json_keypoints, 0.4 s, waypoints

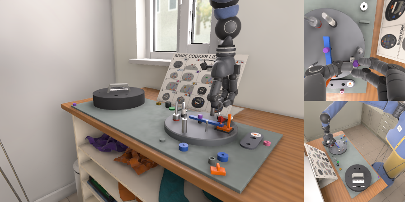R 863 -247 74, 3 1 -100, 95 30 3, 3, tips 0 -15 155, 15 18 157, -15 3 154. Base. Camera 362 -701 278, 43 86 -27, 89 -45 -1
{"arm": {"points": [859.5, -248.2, 194.2, 852.6, -250.4, 73.8, 874.3, -243.6, 74.6], "thumb": [0.0, -14.6, 154.7], "index": [15.2, 18.0, 157.1], "middle": [-15.2, 3.3, 153.7]}, "base": [0.0, 0.0, 0.000]}

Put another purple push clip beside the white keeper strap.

{"arm": {"points": [869.7, -241.8, 186.4, 863.3, -244.1, 66.1, 884.1, -237.6, 66.8], "thumb": [0.0, -14.4, 154.6], "index": [15.2, 17.4, 156.4], "middle": [-15.2, 3.5, 153.7]}, "base": [-0.2, 0.6, 0.000]}
